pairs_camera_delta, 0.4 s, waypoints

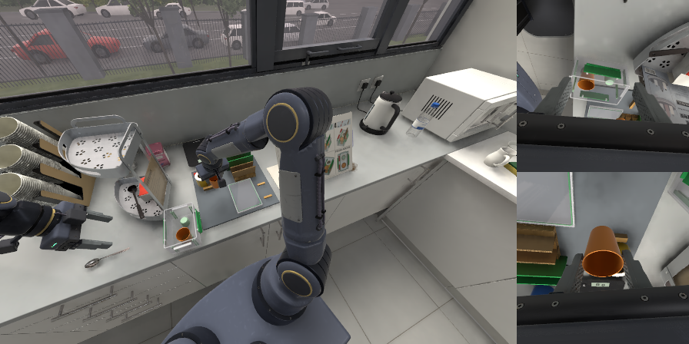R -185 24 724, -18 41 89, -83 42 -36, 49. L -450 176 511, 37 45 81, -48 -66 58, 80. Base. Head -35 49. Camera 696, 0 -66 -75

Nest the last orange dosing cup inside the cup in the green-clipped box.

R: position x=-66 y=+99 z=-101 rotation rx=-0.2 ry=+1.7 rz=+2.5 grip=-3 | L: position x=-1 y=+0 z=+0 | base forward=+0 left=+0 turn_left=+0.0
